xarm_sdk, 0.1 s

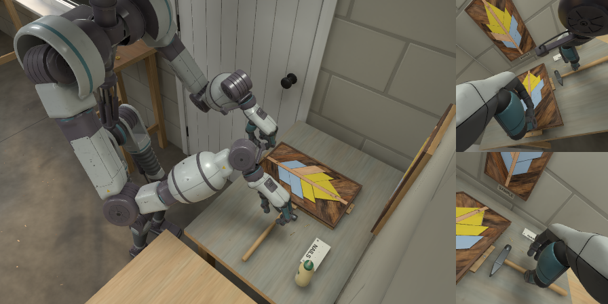R 684 -104 938, 8 -2 -100, 96 -27 9, 35, tips 21 30 154, 34 86 154, 9 86 154. L 545 103 1008, 1 1 -100, -100 0 -1, 0, tips 24 -49 132, 28 -66 135, 9 -54 85. Base. Camera 787 -750 1897, -27 63 -73, 90 43 3
right.set_servo_cartesian([683.7, -104.3, 938.0, 175.1, 0.0, 74.6])
right.set_gripper_position(249)
right.move_thumb(20.8, 30.4, 153.6)
right.move_index(33.6, 85.7, 154.2)
right.move_middle(8.9, 85.6, 154.3)
left.set_servo_cartesian([545.4, 102.8, 1007.9, -179.6, 0.4, -90.0])
left.set_gripper_position(0)
left.move_thumb(23.7, -48.8, 132.3)
left.move_index(27.7, -65.6, 135.1)
left.move_middle(8.6, -54.3, 85.0)
base.move(0.0, 0.0, 0.0)

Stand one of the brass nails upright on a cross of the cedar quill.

right.set_servo_cartesian([684.1, -113.3, 938.0, 175.2, 0.0, 74.6])
right.set_gripper_position(250)
right.move_thumb(20.5, 30.3, 153.6)
right.move_index(33.4, 86.4, 154.3)
right.move_middle(8.9, 86.1, 154.9)
left.set_servo_cartesian([548.7, 108.4, 1000.9, -179.1, 0.5, -87.5])
left.move_thumb(23.7, -47.8, 132.3)
left.move_index(27.7, -66.6, 135.1)
left.move_middle(8.6, -54.3, 86.9)
